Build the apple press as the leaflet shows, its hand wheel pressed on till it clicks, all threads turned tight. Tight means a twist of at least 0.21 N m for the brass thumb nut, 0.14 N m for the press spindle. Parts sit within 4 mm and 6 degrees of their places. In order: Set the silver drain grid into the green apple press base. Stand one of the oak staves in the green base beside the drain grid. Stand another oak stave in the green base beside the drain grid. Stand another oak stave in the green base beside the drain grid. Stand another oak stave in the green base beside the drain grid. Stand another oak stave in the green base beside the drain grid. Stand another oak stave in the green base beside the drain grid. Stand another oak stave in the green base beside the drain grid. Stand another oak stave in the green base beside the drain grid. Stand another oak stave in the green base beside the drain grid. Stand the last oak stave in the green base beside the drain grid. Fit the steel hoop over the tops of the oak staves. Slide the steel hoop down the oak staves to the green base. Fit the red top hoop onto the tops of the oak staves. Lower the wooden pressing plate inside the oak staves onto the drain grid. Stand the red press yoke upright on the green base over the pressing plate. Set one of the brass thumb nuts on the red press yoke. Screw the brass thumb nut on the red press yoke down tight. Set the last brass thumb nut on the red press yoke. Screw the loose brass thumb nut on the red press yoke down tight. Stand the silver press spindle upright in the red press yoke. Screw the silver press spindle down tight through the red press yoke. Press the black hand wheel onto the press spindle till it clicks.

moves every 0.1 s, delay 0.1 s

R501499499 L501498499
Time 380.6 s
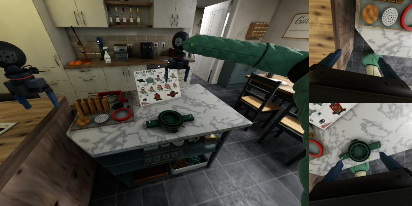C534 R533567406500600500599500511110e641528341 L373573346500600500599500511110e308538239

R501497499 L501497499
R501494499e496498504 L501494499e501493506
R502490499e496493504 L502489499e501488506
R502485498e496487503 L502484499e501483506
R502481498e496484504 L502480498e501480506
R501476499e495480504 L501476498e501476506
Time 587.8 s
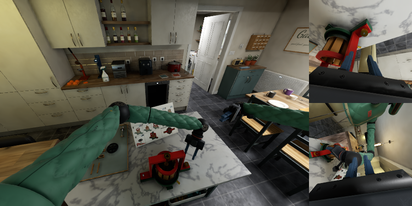C534 R601612369414500450500400500020e684564284 L554666342467582453582500443042e450586353

L476448503499506495500e478475506
L465455506498509492500
L454470508498513490500
L447486509498515489500
L443500509498516488500e447503495
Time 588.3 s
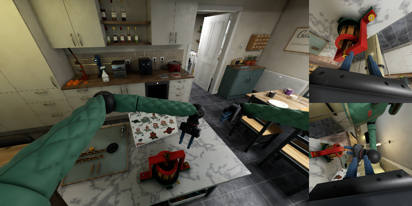C534 R601612369414500450500400500020e684563284 L540642344470585456573491432042e432574356

L444509509498516488500
L445514509498515488500
L444517510499516488500
L445518510499516488500e447512483
L445518510499516488500e449510481
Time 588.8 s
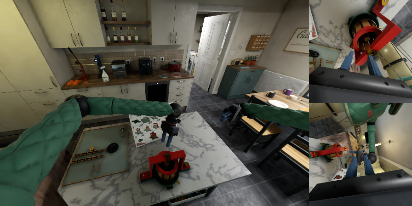C534 R602612369414500450500400500020e685563284 L513647349478589461548475416042e401577350

L445518509498515488500e451510479
L444518509498516488500e450511476
L445517509499516488500e454510475
L445517509499516488500e455509473
L446517509498515488500e458509472
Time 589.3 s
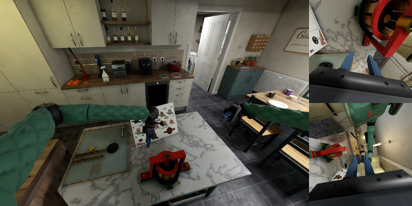C534 R602612369414500450500400500020e685564284 L485657355488592464516466407042e373582337

L445517510498516488500e460508471
L445517509499516488500e464508471
L445517509499516488500e465507470
L444518509499516488500e468507470
L445517509499516488500e473505473
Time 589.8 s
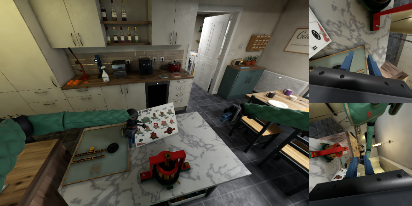C534 R603612370414500450500400500020e686564284 L457666360498593463482463409042e351585320

L445517508498516488500e476505474
L445517508498516487500e478507474
L446516508499515487500e482506477
L444517508499516488500e484506479
L444517509499516488500e488506483
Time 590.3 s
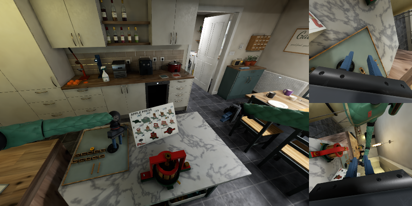C534 R603612370414500450500400500020e686564284 L430675365508591460450469419042e336587304

L444517509499516488500e491506486
L444517508499516488500e494506489
L445517508498516488500e497508492
L443517508498516487500e499509495
L445516508499516487500e501509498
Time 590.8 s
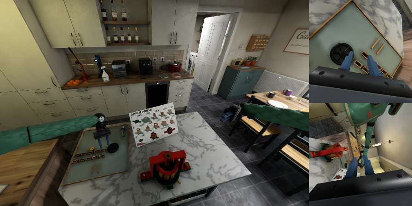C534 R603612370414500450500400500020e686564285 L402685369515588454424480438042e330589295

L445516508499516488500e504510501
L446516508499516489500e507511505
L456515506499513491500e509511507
L469514503500509493500e509510508
L483508501500505496500
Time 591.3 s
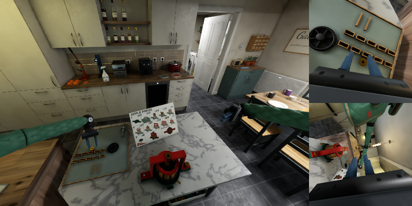C534 R603612370414500450500400500020e687564285 L376693374520583447408497460042e330592293

hold
hold
hold
hold
hold
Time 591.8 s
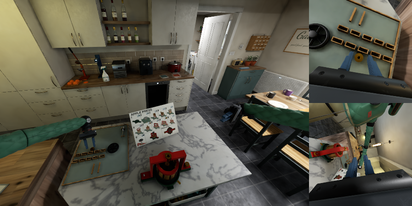C534 R603612370414500450500400500020e686564284 L371695374521582446407500464042e330593293

L500500500
hold
hold
hold
L499506498
L499514499
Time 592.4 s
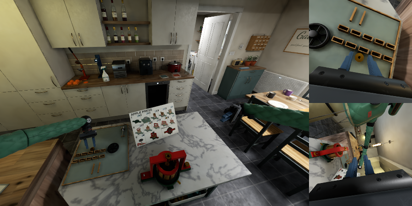C534 R603612370414500450500400500020e686564284 L372696374521582446407500464042e331594293

L500518499
L500515499
L500509499
hold
hold
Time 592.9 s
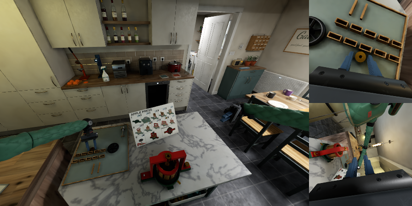C534 R603612370414500450500400500020e686564284 L372703374521582446407500464042e333597294

hold
hold
L499499499500500500460
L499499499500500500460
L499499499500500500460
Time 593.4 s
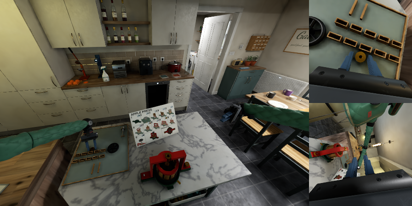C534 R603612370414500450500400500020e686564285 L372703374521582446407500464032e333597295

L499499499500500500490
L500497498500500500490
L501485498501500500490
L505473496501499500500e496489500
L519470490500495500500e494489497
L536476482499491500500e494494493
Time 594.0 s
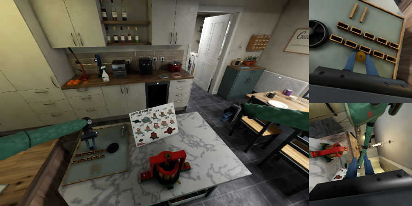C534 R603612370414500450500400500020e687564284 L373698374521582447407500464029e331595293

L548485476500489500500e496501493
L550492476500488499500e498504494
L553497475500487499500e499506495
L552498475500487499500e500507497
L552497475500487499500e501507498
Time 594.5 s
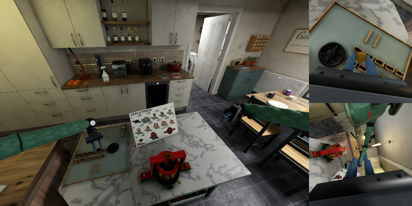C534 R603612370414500450500400500020e686564285 L396691364530582452415500447029e326593287

L552496475500487499500e502508499
L552497475500488499500e503508501
L552497475500488499500
L552496476500488500500
L552496476500487500500
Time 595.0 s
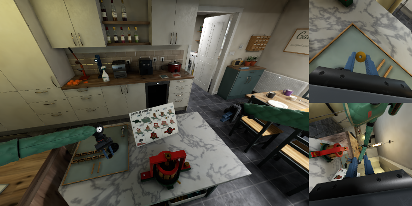C534 R603612370414500450500400500020e686564285 L422690352540582459429500430029e325595284

L552497475500487499500e508510507
L552497475500487499500e509510509
L552496475500488500500e511512511
L552496475500488500500e512514512
L550497476500488499500e514514513
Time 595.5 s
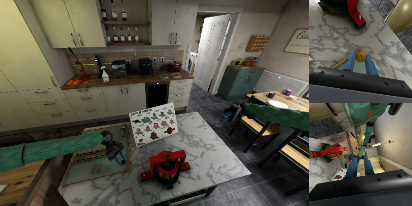C534 R603612370414500450500400500020e686564285 L450689340548582469446500416029e328599286

L549497476500488499500e515515514
L551497475500487499500e518517516
L548497478500488500500
L538500482500491500500
L526504486500493500500
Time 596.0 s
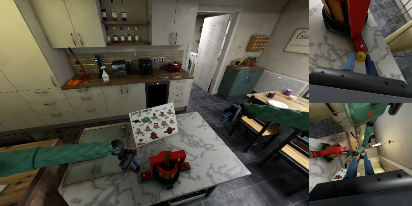C534 R603612370414500450500400500020e686564285 L476687329554582480465500406029e334607292

L512504493
L503501497
hold
hold
L500504499
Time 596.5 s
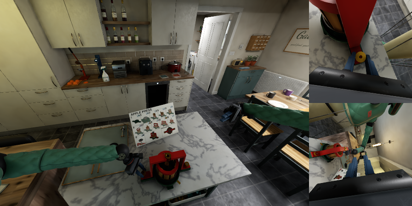C534 R603612370414500450500400500020e686564285 L483689326555582483471500404029e338611294

L501510500
L501513499
L499511499
L499507499
hold
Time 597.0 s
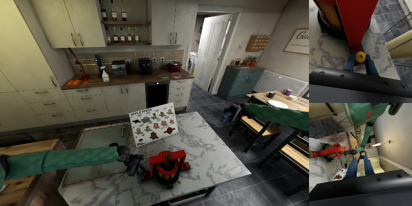C534 R603612370414500450500400500020e686564285 L483694326554582483471500404029e339613294

hold
hold
L500501498500500500510
L500501498500500500509
hold
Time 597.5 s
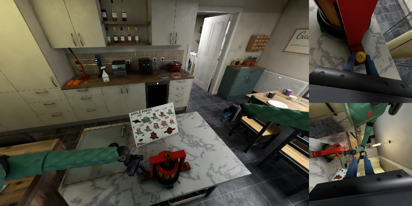C534 R603612370414500450500400500020e686564285 L483694326555582483471500404030e339613294

hold
L499497499502500500500
L501490498507500498500
L502484497511500496500
L502487492509500497500
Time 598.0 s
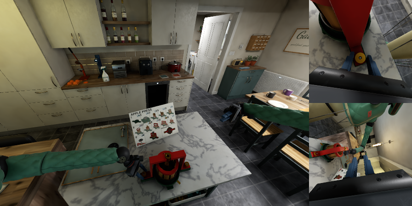C534 R603612370414500450500400500020e686564285 L484692325556582488471506404038e338613293

L501495489
L502501489
L503504492
L503503489
L501502485e501502500
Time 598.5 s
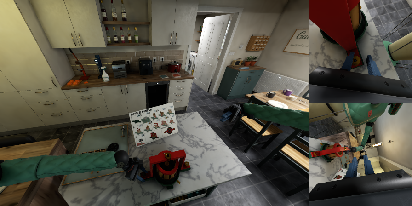C534 R603612370414500450500400500020e686564285 L485691322558582493471512405038e337615290

L494502485e497498497
L487502488
L484502497
L484502505
L490502513
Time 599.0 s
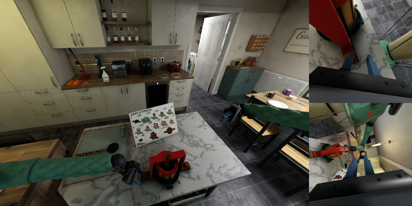C534 R603612370414500450500400500020e686564286 L481691318558581493471513405038e333613286

L497502516
L507502514
L513502509
L516502500
L514502491
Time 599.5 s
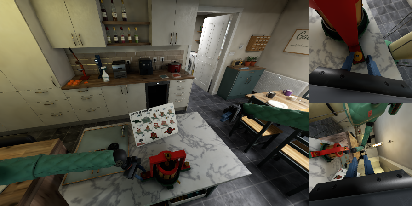C534 R603612371414500450500400500020e686564286 L483691324558581493471512405038e336613289

L509502484
L501502481
L492502483
L485502488
L483502497
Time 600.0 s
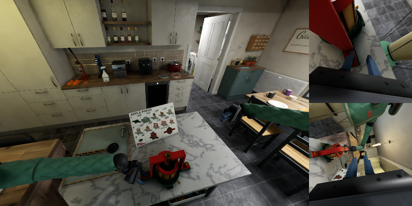C534 R603612370414500450500400500020e685564285 L484691318558581494471513405038e335615288

L484502506
L490502513e501493507
L498502516e506496513
L507502514e512502517
L514502508e514507517
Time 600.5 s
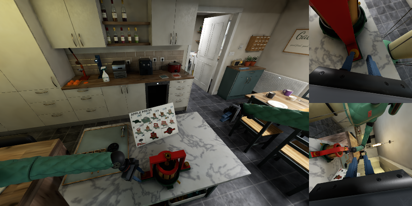C534 R603612371414500450500400500020e686564286 L480692323558581493471512405038e333612287

L516502499
L515502491
L508502484
L500502481
L491502483
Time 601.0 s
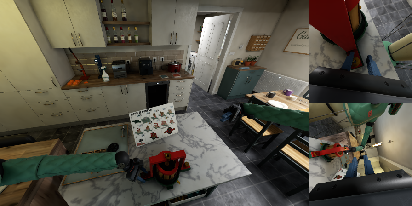C534 R603612370414500450500400500020e686564285 L486692321558581493471513405038e337614290

L485502489
L483502498
L484502506
L490502513
L498502516
